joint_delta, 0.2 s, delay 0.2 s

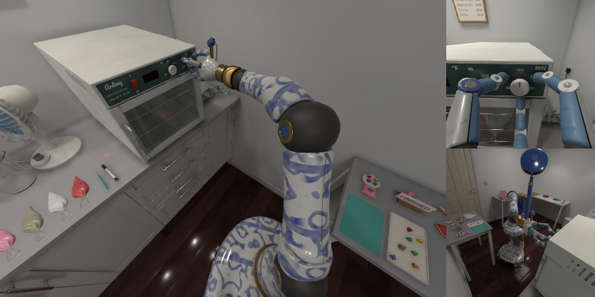R joints -21 30 9 78 108 41 1, 618 469 417, 38 92 1, 81 -33 -49, 49, tips 0 -33 147, 28 16 146, -28 16 146. Torso joints 497. Base. Head 15 50. Camera 14 171 667, 61 17 -77, 26 -97 0

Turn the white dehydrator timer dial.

R500499500502502500498475t500514500i488494501m512493501 B500500500
